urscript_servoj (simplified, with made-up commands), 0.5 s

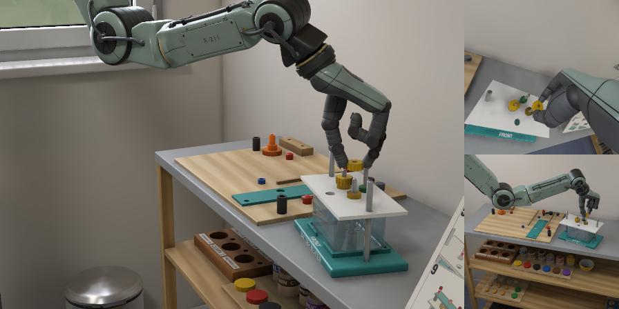R joints 55 30 74 19 -73 -32, 529 -508 171, -1 0 -100, 92 -40 -1, 10, tips 20 35 148, 21 75 150, 9 54 76, -13 51 67. Torso joints 828. Camera 3 -1412 477, 31 91 -28, 94 -33 -1
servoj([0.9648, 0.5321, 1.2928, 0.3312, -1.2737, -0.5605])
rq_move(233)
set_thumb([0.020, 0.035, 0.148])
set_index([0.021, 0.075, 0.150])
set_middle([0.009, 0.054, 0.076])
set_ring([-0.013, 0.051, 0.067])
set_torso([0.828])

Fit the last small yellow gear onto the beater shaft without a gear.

servoj([0.9659, 0.5298, 1.2623, 0.3352, -1.2426, -0.5730])
rq_move(255)
set_thumb([0.021, 0.045, 0.146])
set_index([0.023, 0.066, 0.148])
set_ring([-0.013, 0.050, 0.068])
